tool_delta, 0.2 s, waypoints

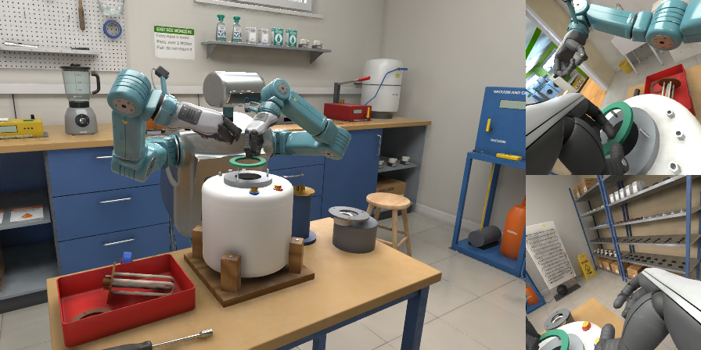R -80 137 822, 39 57 72, 88 0 -48, 16, tips 17 25 106, 17 69 108, 6 44 74. L -23 226 1013, -8 99 -10, 32 12 94, 3, tips 18 -34 106, 18 -57 108, 6 -45 63. Base. Camera 1243, 1 26 97, 100 -3 0

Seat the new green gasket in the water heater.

R500500500500500500501t500500500i500500500m500500500 L499502509500499501497t500496498i502506496m500500500 B500500500
